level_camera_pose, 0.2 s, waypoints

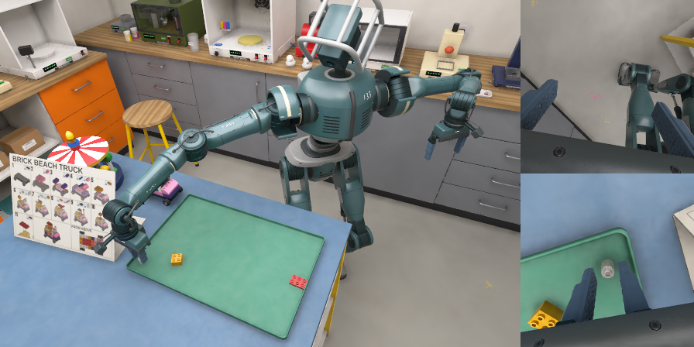R -427 871 622, 0 100 1, -87 -1 49, 26. L 621 758 950, 1 100 0, -97 1 -26, 110. Base. Camera 906, -3 66 75, 100 5 0
R393718405500600501413499549026 L655690487501600500403501474110 B500500500

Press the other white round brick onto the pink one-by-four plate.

R393719405500600501413499549026 L655690488
